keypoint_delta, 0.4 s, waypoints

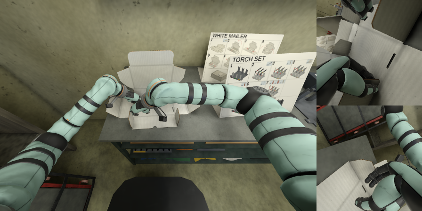R -78 414 288, 6 93 35, -99 9 -6, 34, tips 13 16 105, 18 62 105, 3 63 105. L -135 471 401, -9 93 35, -100 -8 -3, 0, tips 11 -32 105, 17 -43 104, 3 -42 105. Base. Head 0 43. Camera 487, 0 78 63, 100 0 0

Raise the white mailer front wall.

R499502507496498505505497506t501500500i500500500m500500500 L497518472497475547496475547t503484494i500506498m500503499 B500500500
